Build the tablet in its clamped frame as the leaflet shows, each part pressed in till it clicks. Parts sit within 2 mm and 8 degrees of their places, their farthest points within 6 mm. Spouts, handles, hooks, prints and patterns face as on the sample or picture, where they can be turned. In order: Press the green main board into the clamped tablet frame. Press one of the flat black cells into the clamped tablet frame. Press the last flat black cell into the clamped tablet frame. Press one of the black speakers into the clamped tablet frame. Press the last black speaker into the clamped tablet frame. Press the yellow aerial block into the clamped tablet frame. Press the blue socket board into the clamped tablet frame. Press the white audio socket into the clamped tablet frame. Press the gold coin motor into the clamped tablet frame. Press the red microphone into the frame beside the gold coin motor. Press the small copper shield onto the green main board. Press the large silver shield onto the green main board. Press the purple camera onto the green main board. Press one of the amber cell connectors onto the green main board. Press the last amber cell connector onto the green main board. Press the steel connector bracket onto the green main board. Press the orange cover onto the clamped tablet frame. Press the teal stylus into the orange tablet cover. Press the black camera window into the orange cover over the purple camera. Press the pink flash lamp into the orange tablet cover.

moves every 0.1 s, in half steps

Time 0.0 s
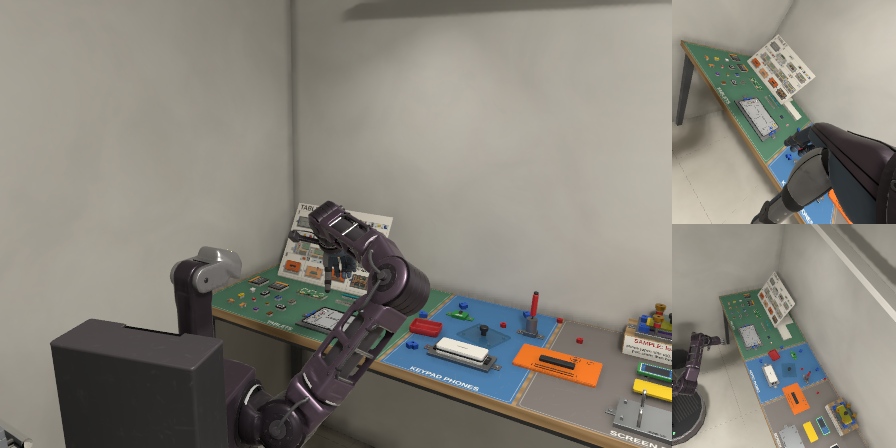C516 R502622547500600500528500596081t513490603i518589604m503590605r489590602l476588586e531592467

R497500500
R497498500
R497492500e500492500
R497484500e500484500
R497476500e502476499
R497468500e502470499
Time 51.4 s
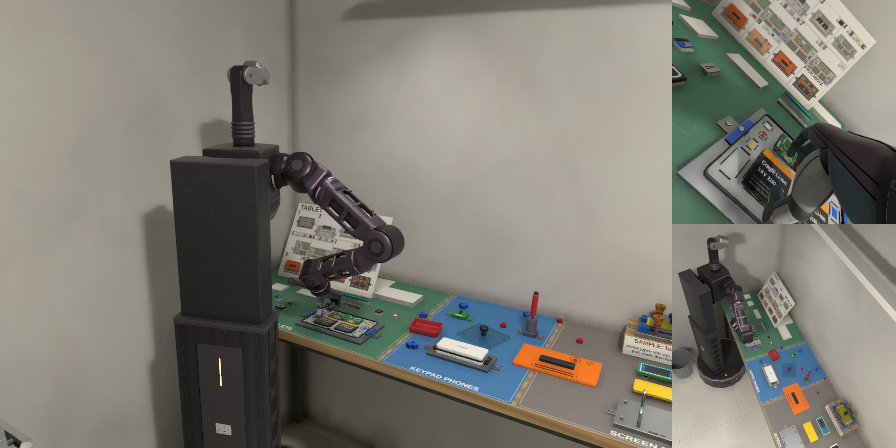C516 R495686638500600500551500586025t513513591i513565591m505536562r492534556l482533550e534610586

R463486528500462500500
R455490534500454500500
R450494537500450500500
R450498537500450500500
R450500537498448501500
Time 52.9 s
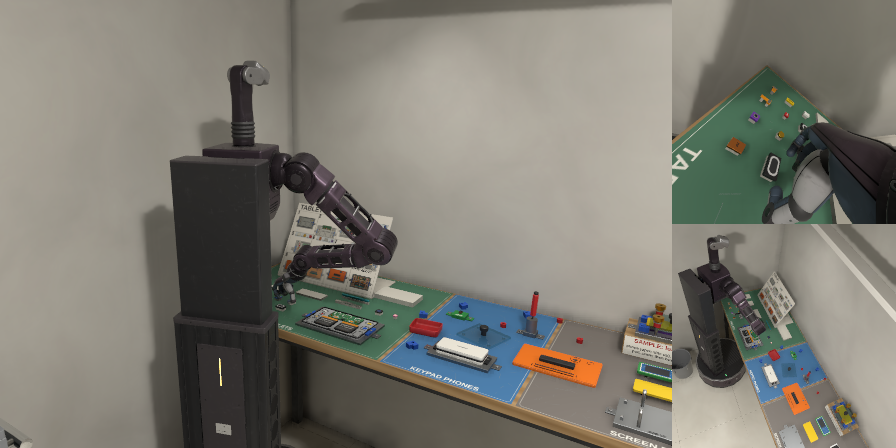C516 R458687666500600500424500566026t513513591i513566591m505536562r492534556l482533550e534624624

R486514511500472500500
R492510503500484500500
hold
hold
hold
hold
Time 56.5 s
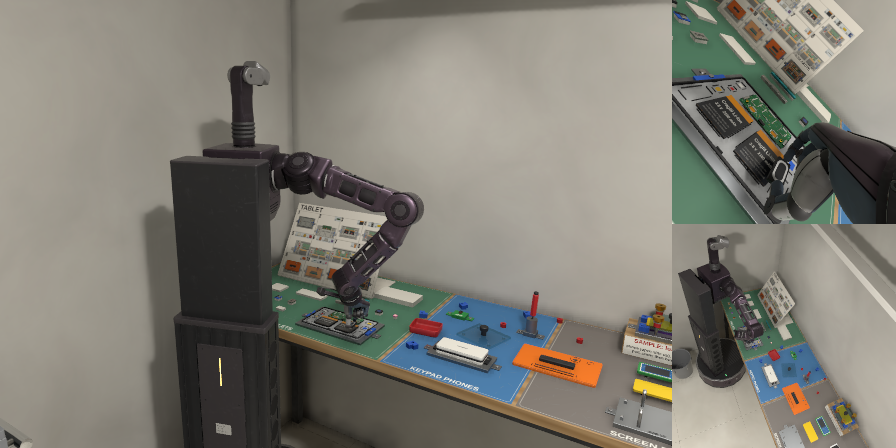C516 R517687620499600501543500590017t514518591i514558592m505538553r492535547l482535543e547589591

R519516486499528498500
R506510495499514498500
R500504500
hold
hold
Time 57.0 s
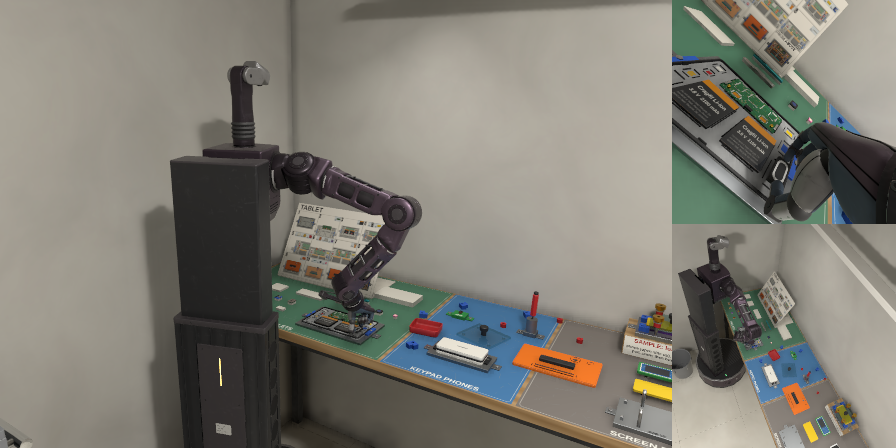C516 R520689618500600500554500584017t514518591i514558592m505538553r492535547l482535543e545590589

R500506503502498499500t500513495i502487493m500500501r499501501l500500501
R501512504t501521491i504480488
R500512503502498499500t502522490i505479487
R497508502t502523489i504478487
R500508503t502524488i504478486
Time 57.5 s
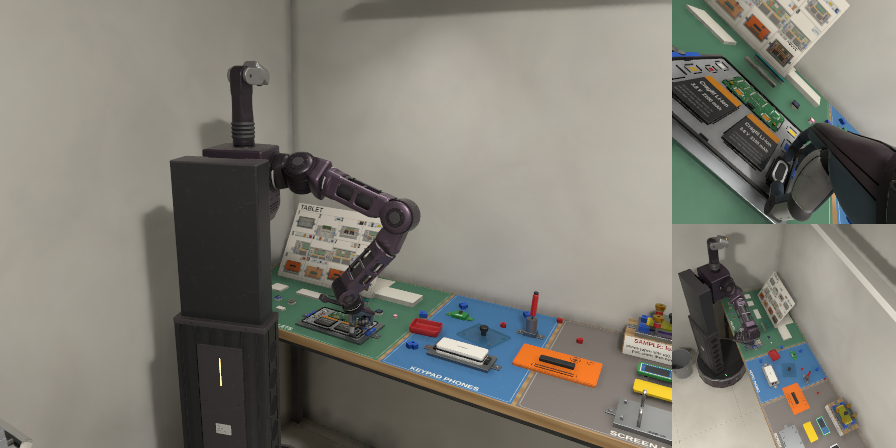C516 R520691618501600501553498585017t514518592i514557592m505538554r491536548l481535544e544592588

R500514503t502525488i505477486r500500499
R498520501
R498526501t503526487i504476485l501500499
R500526503
hold
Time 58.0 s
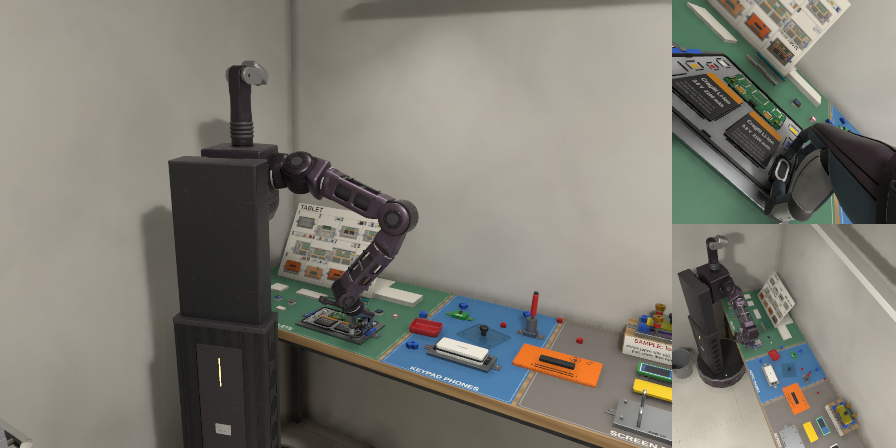C516 R520692618501600502553498585017t514519590i515559590m505538554r491536547l482535543e544593587

R501512504
R501502504
R499498506
R498496504
R498496504
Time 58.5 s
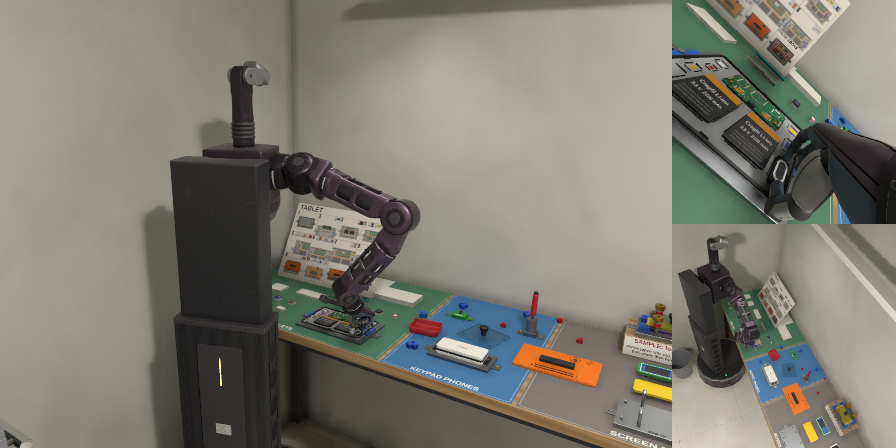C516 R520691618501600501553499585017t514518592i515558592m505538554r491536547l482535543e544593588

hold
Rt503527486i504475484m500500499
hold
Rt502521490i503480489
Rt501508497i501492497
R500496503t500499500i500501500m500500501
R500494503t500496500i500503500
R498492504t500499500i500501500
R493486508t500500499i500503499m500500502r500500501l500500501
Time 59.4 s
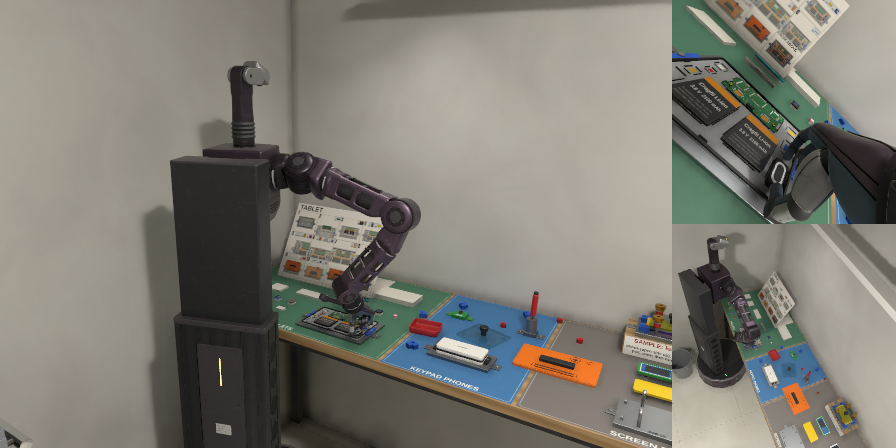C516 R520691618501600501553499585020t514516592i515559593m505538554r491536547l482535543e545592588

R485480514500494500500t500502499m500499504l500499503
R466478531500484500500i499501499m500499506r500498505
R449482548500472500500m500499506r500499504l500499504
R430484567500464500500t500501499m500500504r500500502e498522511
R417488580498458501500r500500502l500500502
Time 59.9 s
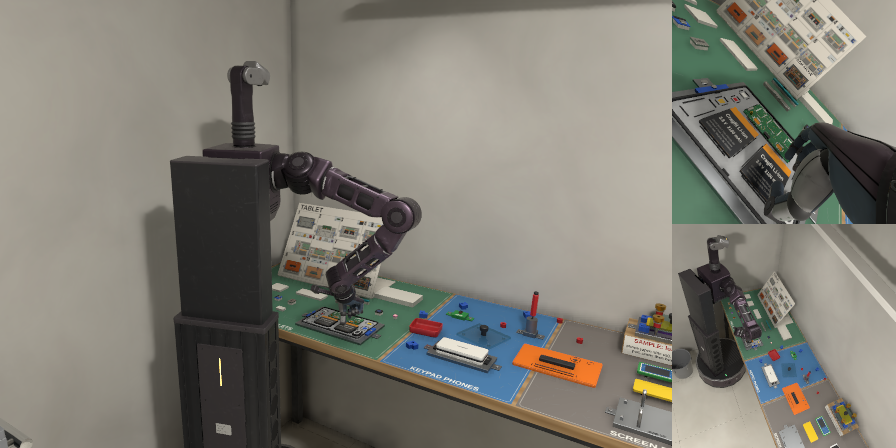C516 R510685628501600501537499593018t514518591i514560592m505536561r491535552l482533548e545593590

R411492584498454501500m500500501
R412494583500454500500m500500501r500500502l501500501
R411498584500454500500r500500502
R411500584500454500500l500500501
R412500583500454500500l500500501
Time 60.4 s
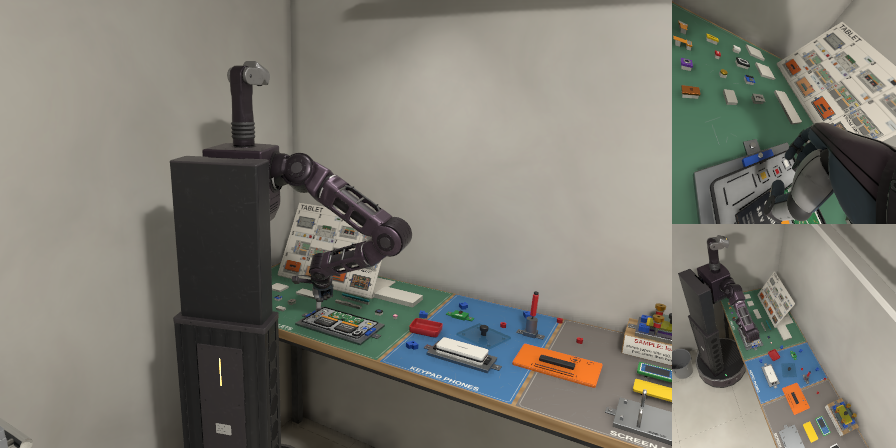C516 R487684650501600501496499600018t514518590i514560592m505536562r491534555l482533549e539610594

R412500583498454501500e474568569
R411504584498454501500e474566585
R412506583500454500500e470560593
R411506584500454500500
R414506582498454501500
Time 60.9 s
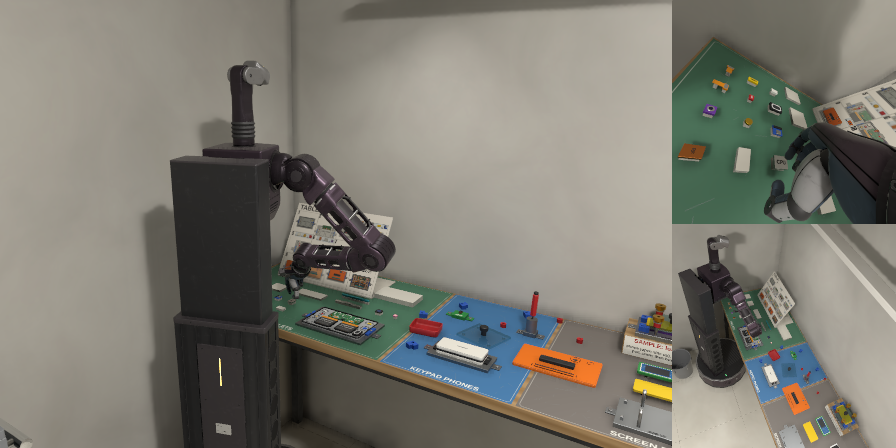C516 R463685673500600501455500589018t514518590i514560592m505536562r491534555l482533550e530627617

R414508582498454501500
R414510582500454500500
R422512573500456500500
R436512561500456500500
R457512542500466500500
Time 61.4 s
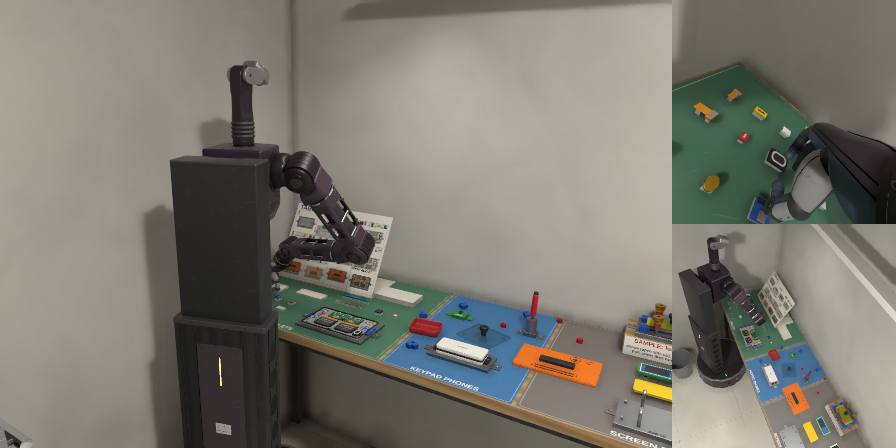C516 R443688693500600500422500562018t514518590i514560592m505536562r491534555l482533550e519632647

R475512524498478501500
R487508510
R497504502500498500500
R499502498
hold
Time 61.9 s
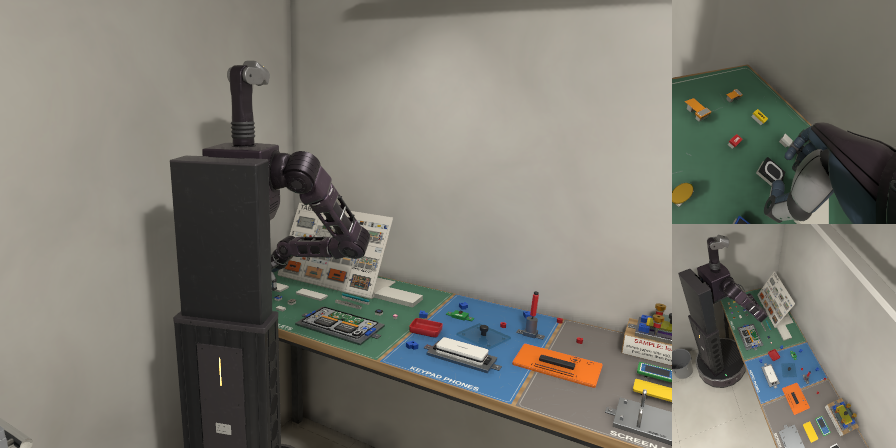C516 R440690696500600500416500554018t514518590i514560592m505536562r491534555l482533550e516630653

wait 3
R498500497
hold
R497500500
hold
hold
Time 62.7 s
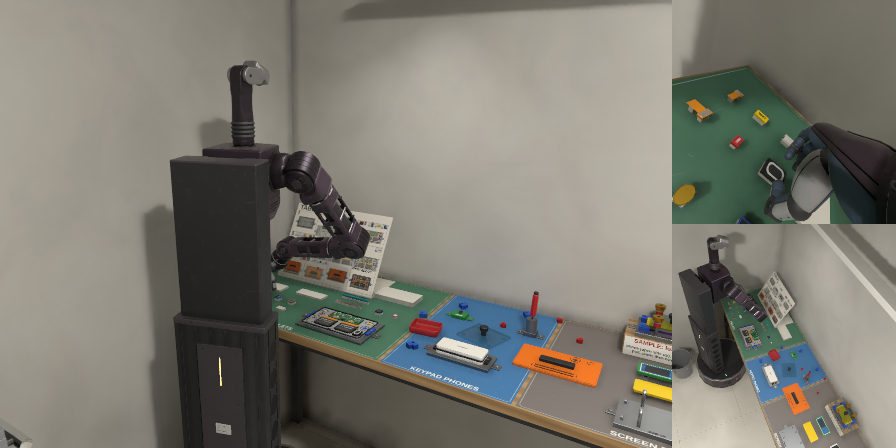C516 R439690696500600500416500555018t514518590i514560592m505536562r491534555l482533550e516631653

R496506501500498500500
R496514501500496500500
R496514501
R497510500t501505500i501495500
R499508498
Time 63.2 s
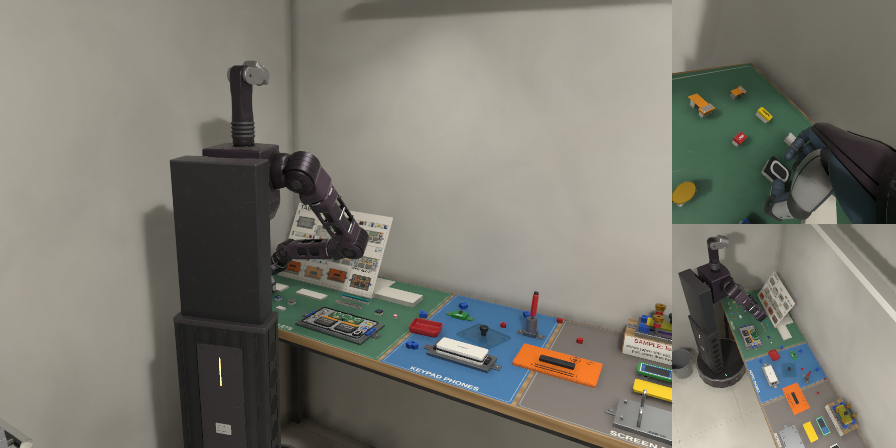C516 R439693696500600500415500553014t514521590i514558592m505536562r491534555l482533550e515631653

Ri500495500
R498502501t500502500i500495500
Ri501495500
Rt500502500i501495500
Rt500499499i500499499
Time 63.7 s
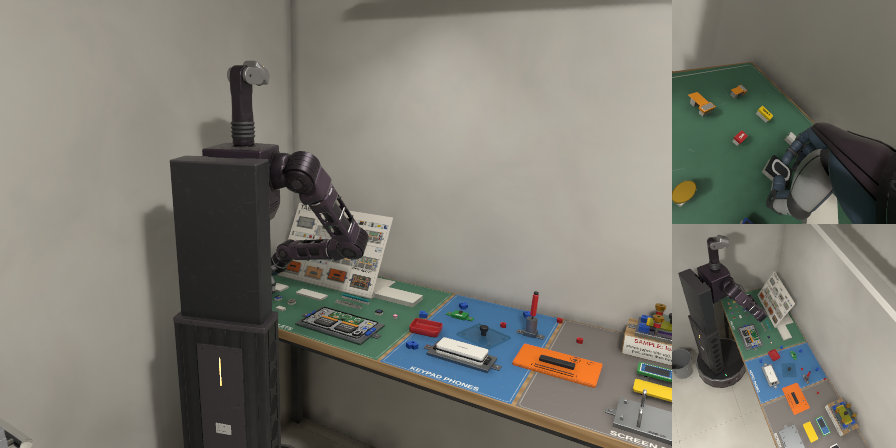C516 R439693696500600500415500553009t514523591i515552592m505536562r491534555l482533550e515631653

R499498498500498500500t500502499i500497498m500500498r500500499l501500499
R502490496500488500500m500500497r500500498l501500498
R507478490500474500500t501505499i501496499
R521472472500462500500t501505498i501495498m500500497r500500498l500500498
R537470452500458500500t500506498i501494498r500500498l500500498e554446519
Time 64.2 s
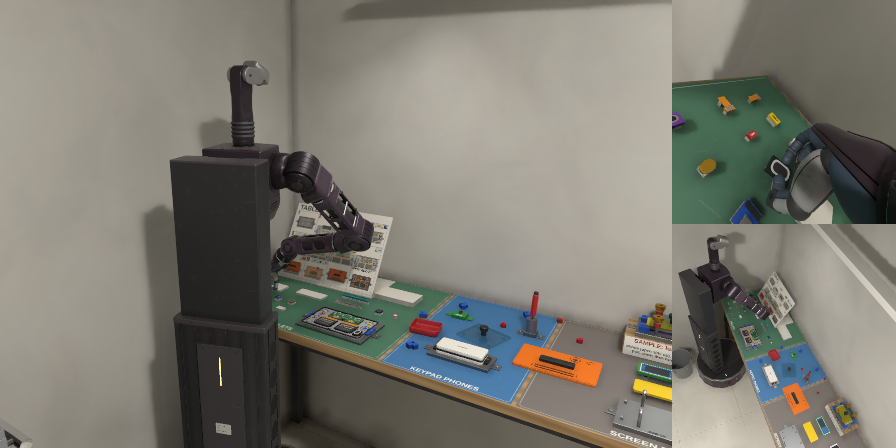C516 R442688692500600500406500534008t515524591i515552592m505537558r492534553l482533547e520626657

R556474431500458500500t500507497i501493497m500500497r500500498
R568480417500462500500
R573486410497470500500m500500497r500500498l500501498
R573492408497482500500
R572496409500496500500
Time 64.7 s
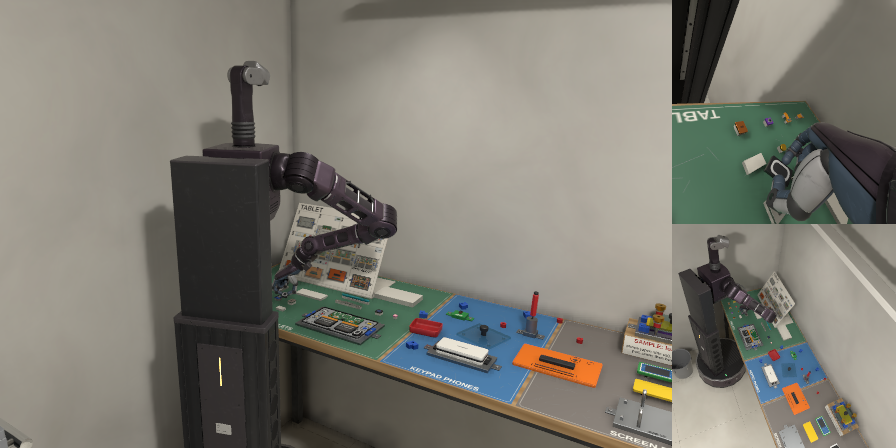C516 R461684669500600500400500509008t515524591i515552592m505537555r492534550l482534545e538612649

R572500409500510500500m500501498r500501498l500501498
R573502410497524500500
R573506410497534500500
R563512420500542500500
R551516434500546500500r500501499
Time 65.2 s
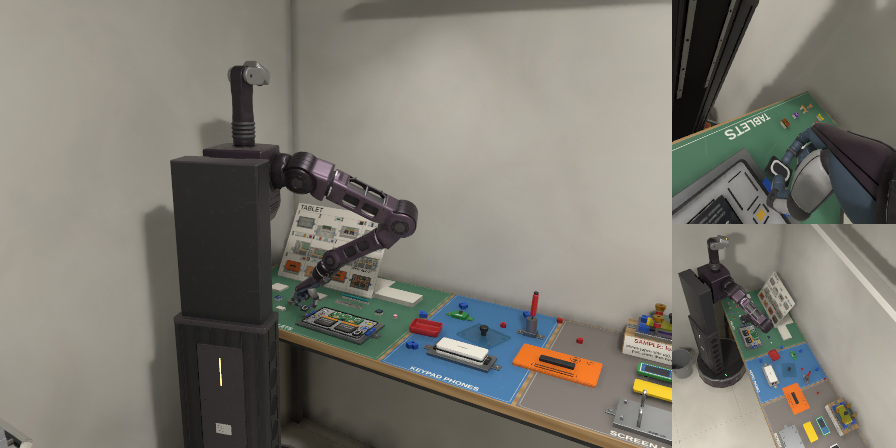C516 R479686647500600500407500537009t515524591i515552592m505538553r492535548l482535543e549603620

R535518456500540500500
R519518476499532498500
R507512490499518498500
hold
R497500502502502499500
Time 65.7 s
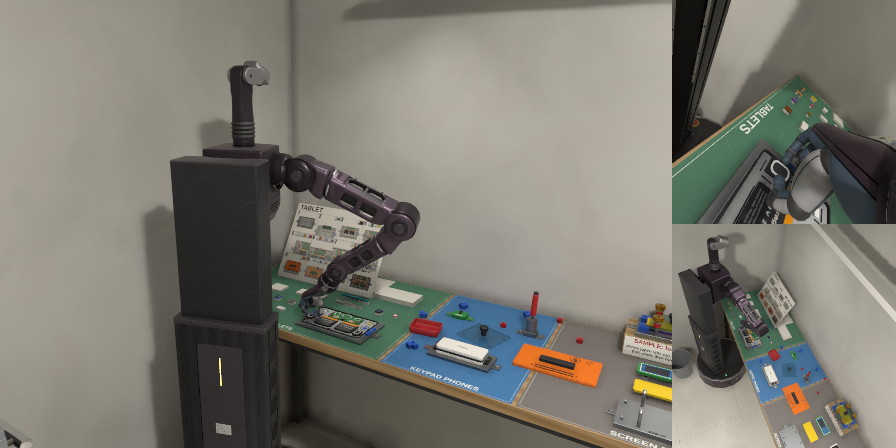C516 R483689642500600500416500554009t515524591i515552592m505538553r492536547l482535543e548601608

hold
R498500501500500500500
hold
hold
hold
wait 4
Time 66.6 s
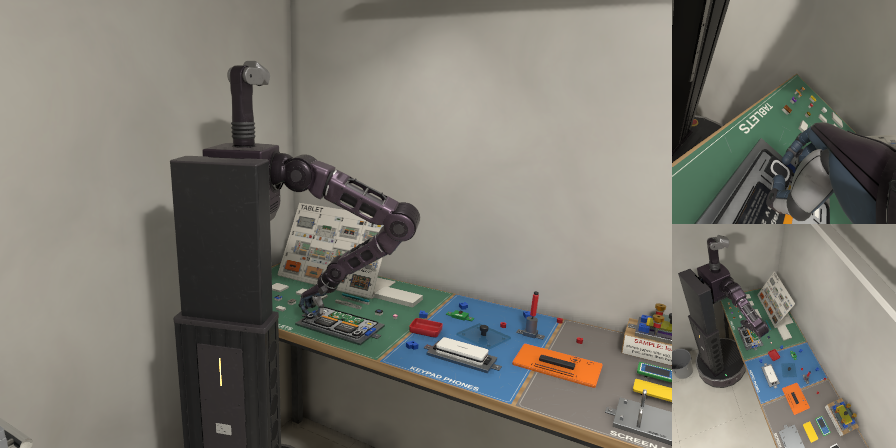C516 R483689642500600500416500554009t515524591i515552592m505538553r492536547l482535543e548601607

R498506501500504500500t501513494i502488494m500500501r500500501l500500501
R500512500500506500500t503521488i504481488
R500510500t503524485i505479485
R498508501500502500500t503525484i505478484r500500499l501500500
R498510501t502526483i505477484m500500499
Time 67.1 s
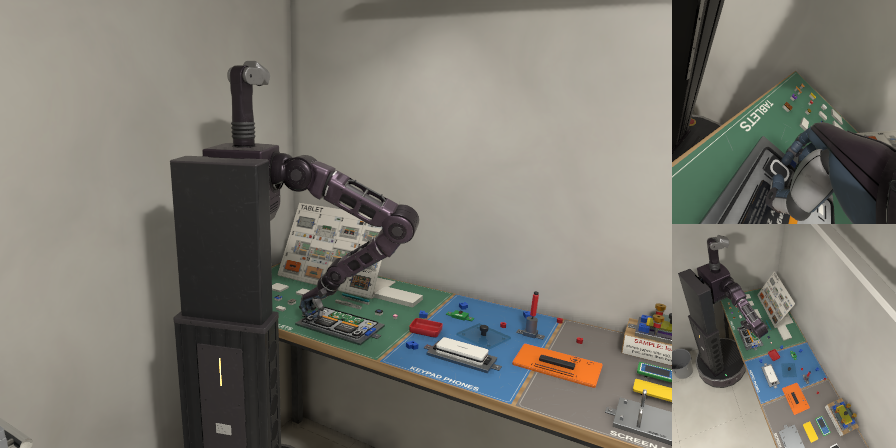C516 R483691642500600500417500556008t516524591i515552592m505538554r492536548l481535544e547603606

R498512501l500500499
R499518498i505477483
R499524498
R499526498t502525484
R498524501
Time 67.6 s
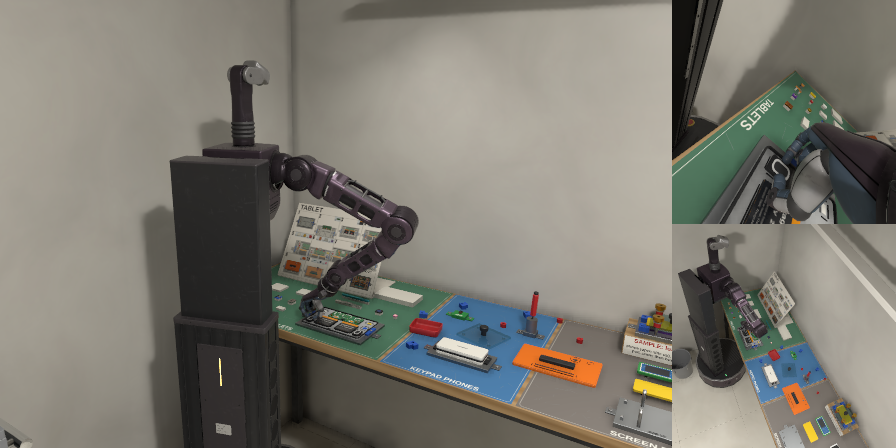C516 R483692642499600501418499557008t515525590i515553591m505538553r492536547l481535543e546603606

R498514501
R498504501t503524486
R498500501
R498496501
hold
Rt503525484i506476482
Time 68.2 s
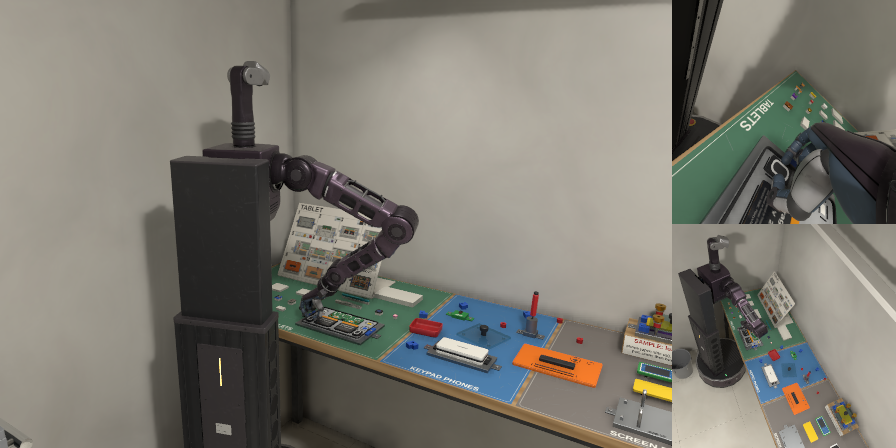C516 R483691642500600500418500557008t515525591i515552593m505538553r492536547l481535543e547603606

hold
hold
R500496500500496500500t502521487i505479485
R500494500500494500500t502518489i504482488
R500498500500494500500t501515491i503484490
R500500500t501511494i503488493
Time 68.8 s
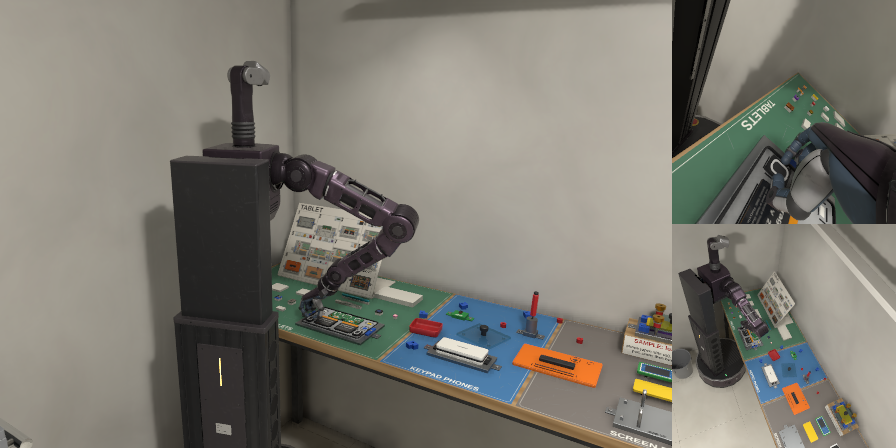C516 R483691642500600500416500554008t516525592i516552593m505538553r492536547l481535543e547603608

Rt499504498i500496498
Rt498499500i498501500
Rt498497500i498503500
Rt499494500i499506500
Rt500497499i499506499m500499504r500500503l501498502
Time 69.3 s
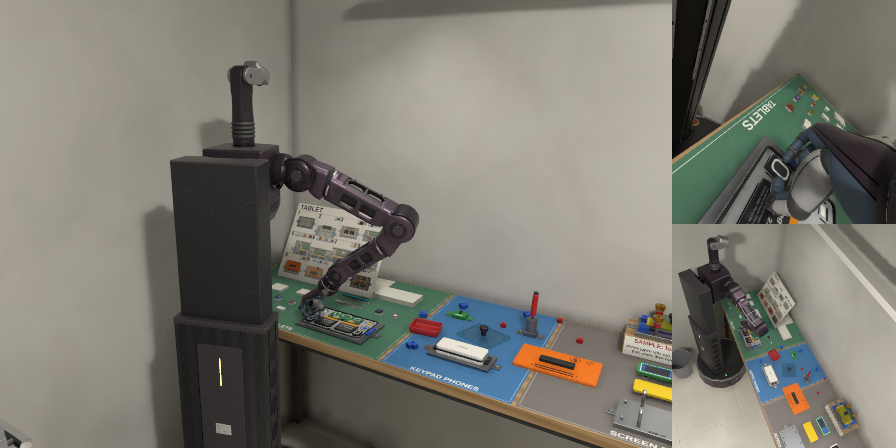C516 R483691642500600500416500554012t515522591i515555593m505538553r492536547l481535543e547603608

Rt500499499i500503499m500499506r500499503l500499502
Rt500501499i500500499m500499506r500499506l500499505
Rm500500505r500499504l500500503
R500500500i500499500r500500503
R502498499i500499500m500500502r500499503l501499503
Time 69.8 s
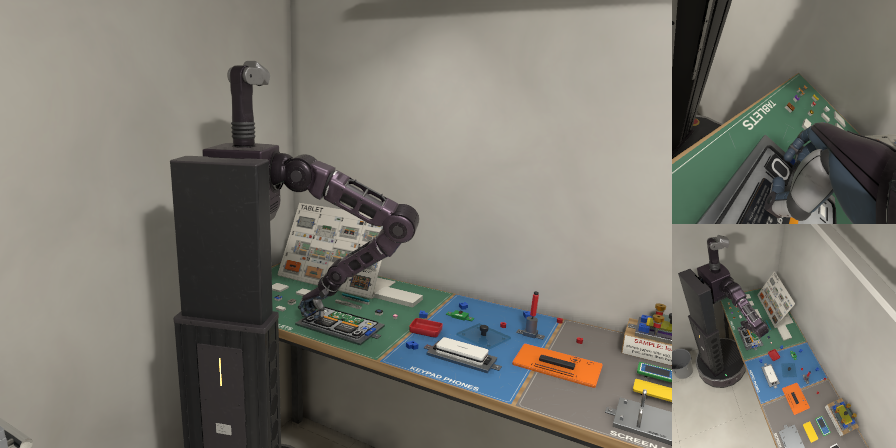C516 R484691642500600500415500553013t515521590i514557592m505536561r492534554l482534547e547603608

R502494499
R498490501498500497500t500504500i501495500m500500501
R495492504493502488500
R495496506487500480500t500504500i500496500
R494498505491500484500
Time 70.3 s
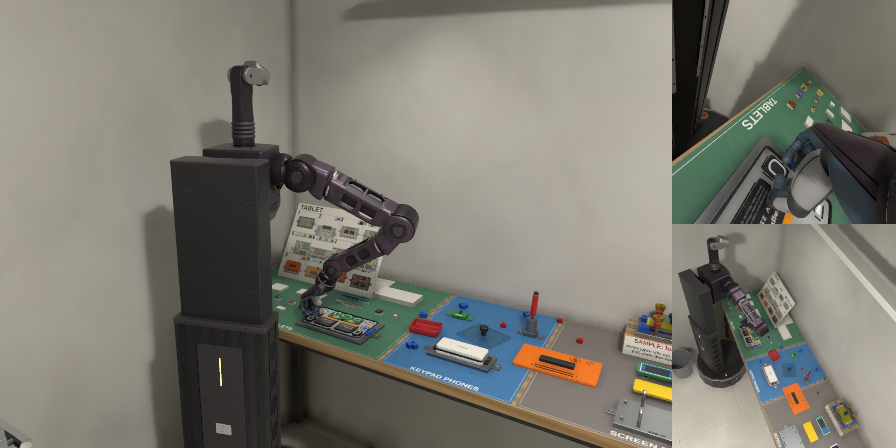C516 R484690642508600495416509554007t515525590i515553592m505536562r492533556l482533550e547603609

Rt500498500
Rt500500499i501497498m500500499r500500499l500500499
R500500500t500502500i501495500m500501500r499500500l500501500
Rt500503501m500500501l500500501
Rt500504501i500496501m500500501l500500501
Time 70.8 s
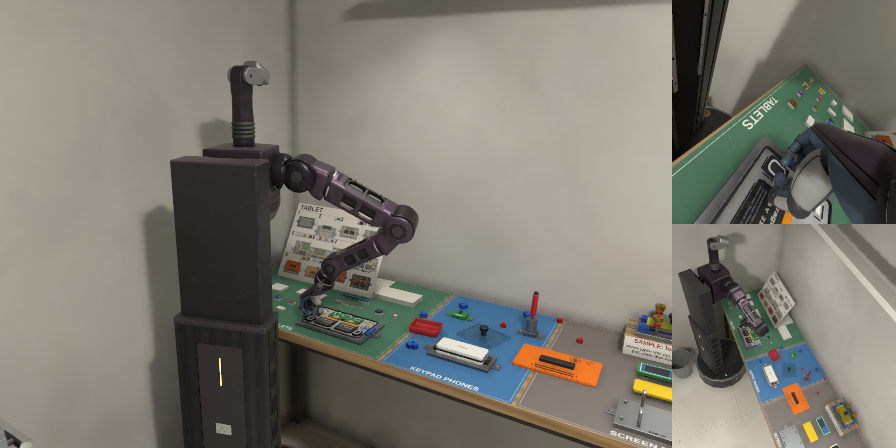C516 R484690642510599494416512554003t515527590i516548592m505537562r491533556l482533550e547604610

Ri500495500
Rt500504500i501495500r501500500
Rt500504500
Rt500504500
Rt500504500
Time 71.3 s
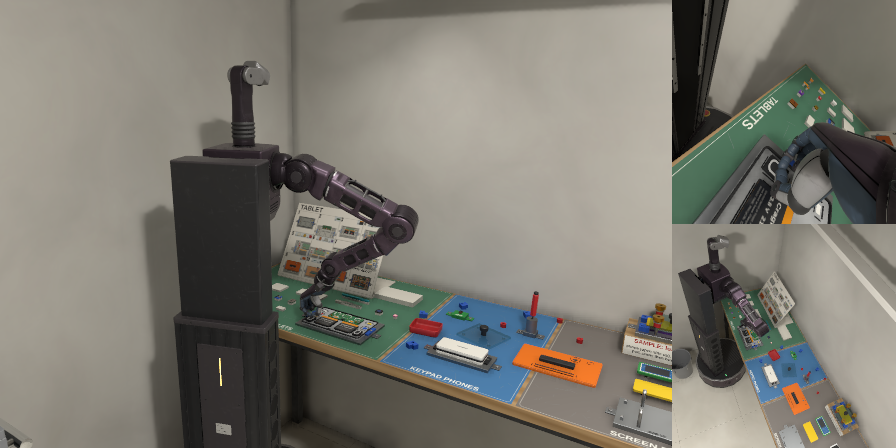C516 R484690642510599494416512554000t515532591i517543592m505536563r492534556l482533550e547604610

R498502501t500505499
R498508501t500502498i500497498l500500499
R498514501t500502498m500500498r500500498l500500498
R500516500503500508500m500500497r500500497
R502518499507500512500l500500498
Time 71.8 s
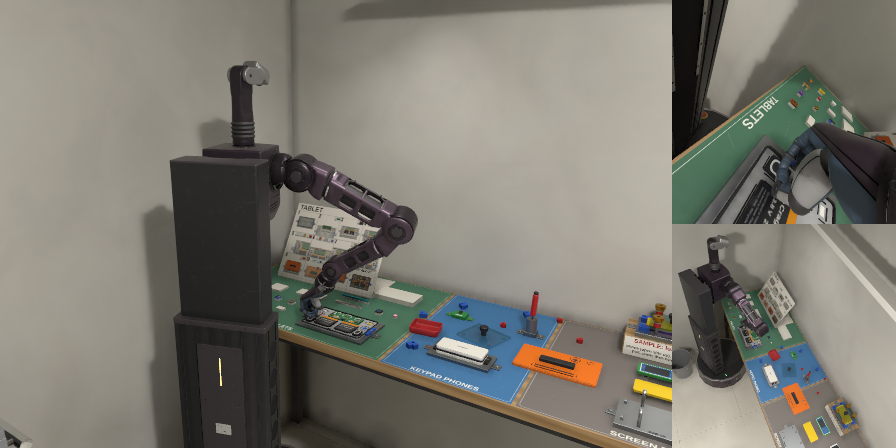C516 R483691642506600496416507554000t514532590i517541590m505537560r492534554l482533549e547604609

R503522498508500511500m500500497r500500498l500500498
R503526498507500510500t500505499i500497500r499501498l500501498
Rt501508498i501495499m500500498
R502524499500500500500t501510497i501494498m500500497r500500498l501501498
Rr500500498
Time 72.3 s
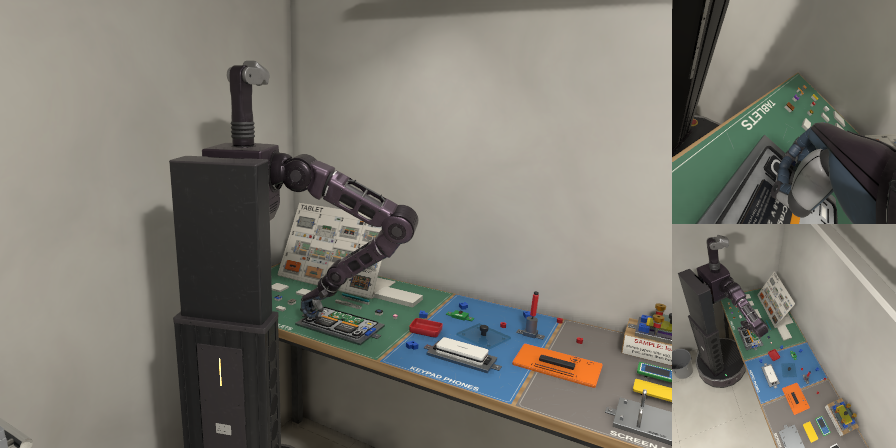C516 R483692642499600500416499554000t514532588i517541589m506537557r491534551l482534546e547603608

R503522498m500500497r500500498l500501498
R502512499r500501498
R502498499t501509498l500500499
R502484499t501505499i500497500m500500501r500500501l501499500
R500472500t500498500i499504501m500500505r500500503l501498502
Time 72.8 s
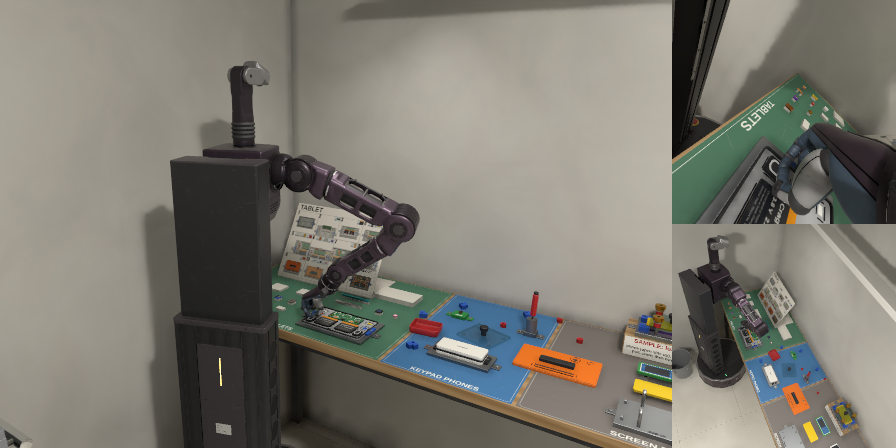C516 R484690642500600500416500554000t514533590i516542591m506537554r492535549l482534544e547602607

R497478500t501494501i499510501r500499503l501498504
R496490501t500494501l500499505
R498498501m500500502r500500502l500500503
Rm500500504r500500502l500500502
hold
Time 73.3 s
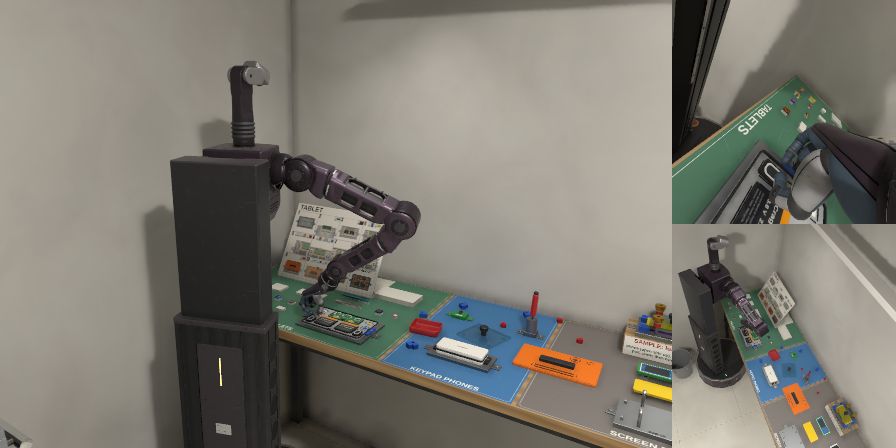C516 R483688642500600500416500554004t514527591i515552592m506536561r492534553l482532550e548600607

Rr500500502l500500501
R495496504500494500500t500496500i499504500
R487488510500484500500
R473484520500472500500r500500501
R454486535500464500500
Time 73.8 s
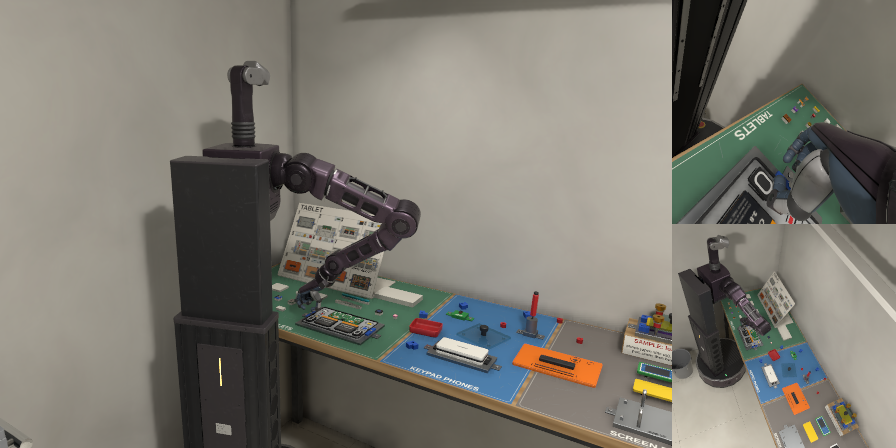C516 R480685645500600500409500541010t514524591i514555592m506537563r492534555l482533550e549600612

R436488548500462503500t500499500
R420490560500462503500e475546604
R412496566500464500500
R409498568500470500500
R407500570500482503500
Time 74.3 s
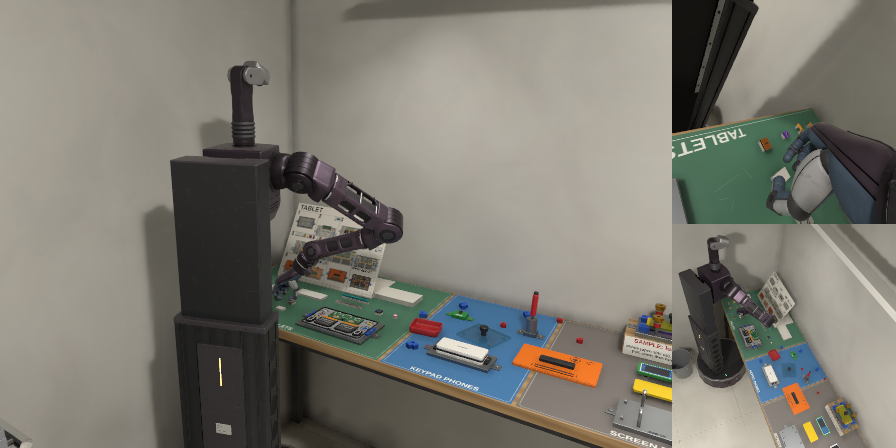C516 R461684659499600500401499512011t514523591i514556592m506537563r492534556l482533550e541613638

R407502570500492503500
R407504570501504502500
R406506568501514502500
R408508567501524502500
R409510566502534503500
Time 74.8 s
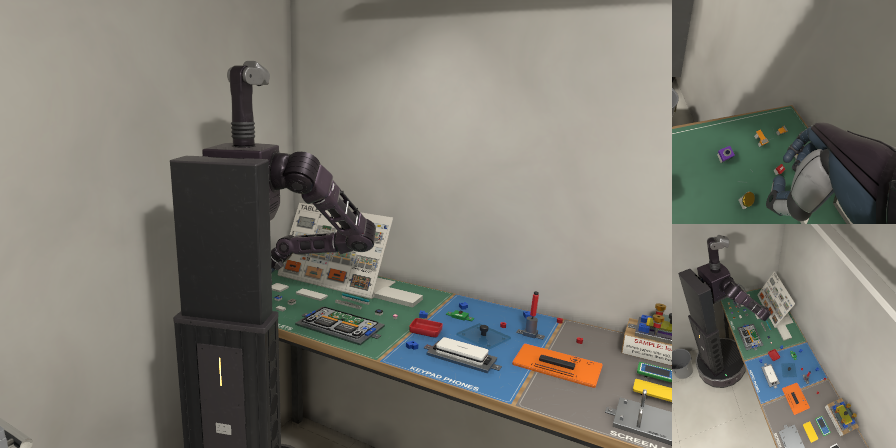C516 R434685680497600500402497521011t514523591i514556592m506537563r492534556l482533550e522626655

R414512562502540503500
R427514552501542502500
R446516541501538502500
R466518525503532500500
R484516512503524500500
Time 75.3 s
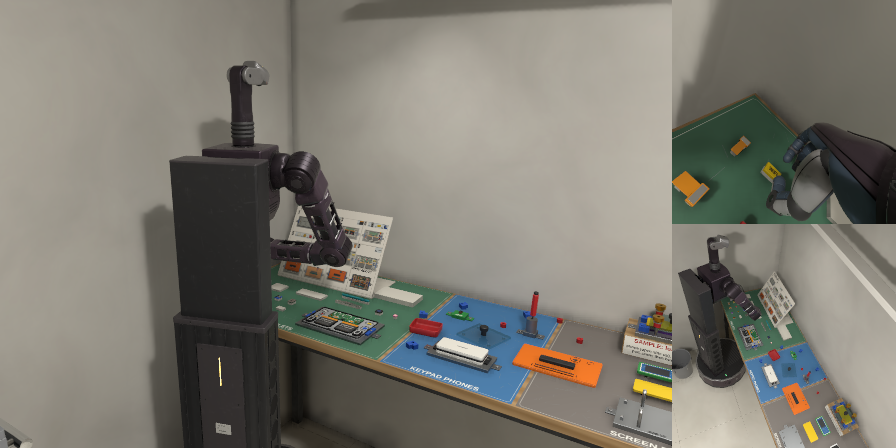C516 R419689691496600502413496549011t514523591i514556592m506537563r492534556l482533550e503637653

R495508504
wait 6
R499500498
hold
hold
hold
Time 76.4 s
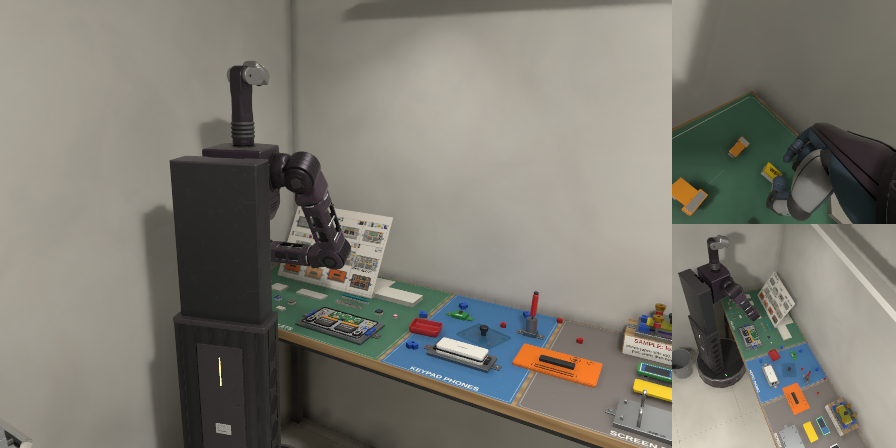C516 R419690691496600503416495554011t514523591i514556592m506537563r492534556l482533550e501639651

R496508501500502500500
R494516499500504500500
R497516500
R498512501t500505500i500495500
R498508501
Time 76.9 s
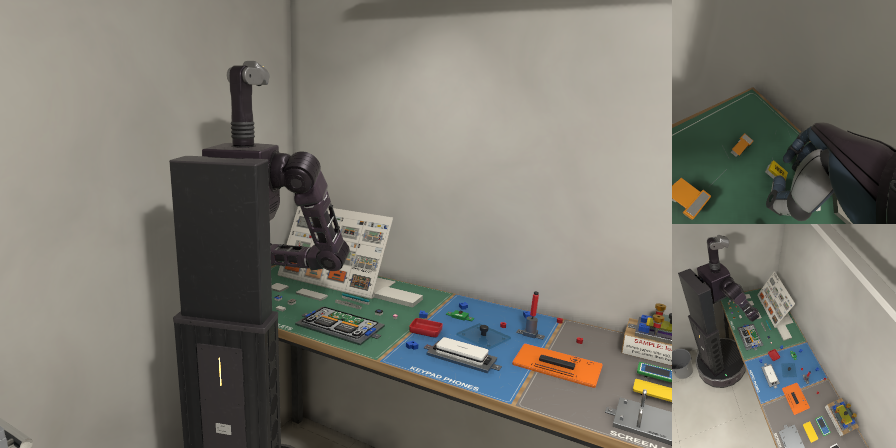C516 R418692691496600503417495555011t514523591i514555592m506537563r492534556l482533550e500640650

R497506500i500495500
Ri501495500
Rt500501500i500495500
Rt500497499i500499499
Rt501501498i501498498m500500499r500500499l500500499
